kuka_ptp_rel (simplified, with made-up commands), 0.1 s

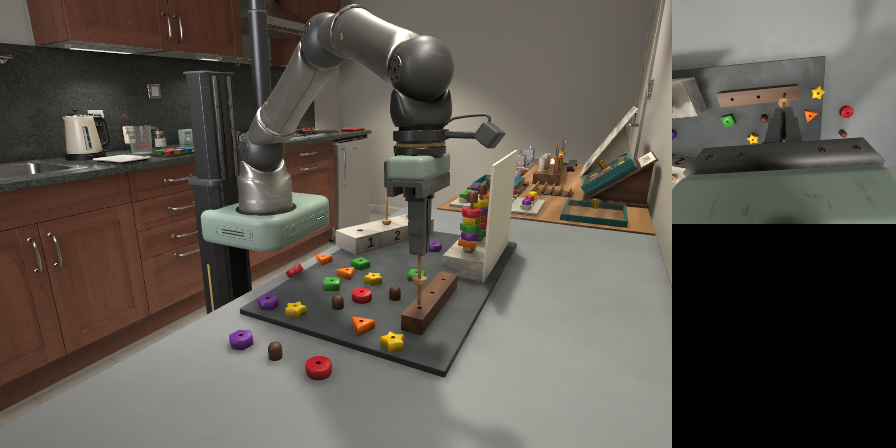R joints 22 48 -22 63 17 69 -41, 594 -367 124, 4 -4 -100, -3 -100 4, 4. Torso joints 502. Base. Camera 761 -892 314, -47 84 -28, 87 49 -2

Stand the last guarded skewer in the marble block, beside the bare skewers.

PTP_REL {A1 -1.03, A2 -2.56, A3 -0.26, A4 3.10, A5 -0.55, A6 -0.54, A7 0.17}
GRIP(0.0)
